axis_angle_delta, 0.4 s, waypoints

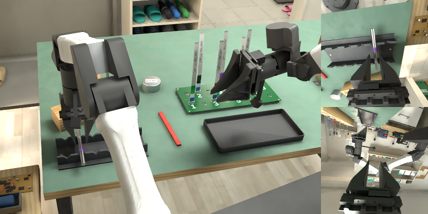R 391 -11 169, 8 99 -15, -99 7 -10, 29. L 496 311 49, 0 0 -100, 19 98 0, 25. Camera -244 478 721, 71 -37 -60, -43 -90 5

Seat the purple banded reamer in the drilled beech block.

right position: 0.0 0.0 0.0
left position: 0.2 0.1 -1.2; rotation: -0.37 -0.93 -0.06 0.4
